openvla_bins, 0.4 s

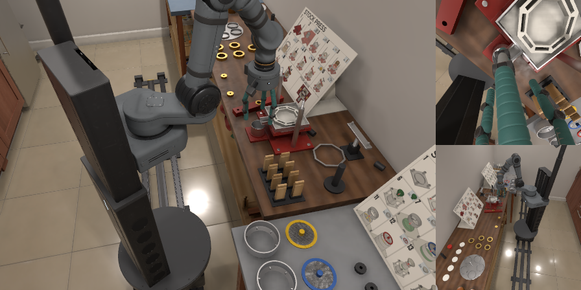R 148 -108 1117, 2 69 72, 98 -17 12, 83. Base. Camera 1648, -1 -69 -72

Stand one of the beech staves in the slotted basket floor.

140 167 82 129 128 128 59 128 128 128
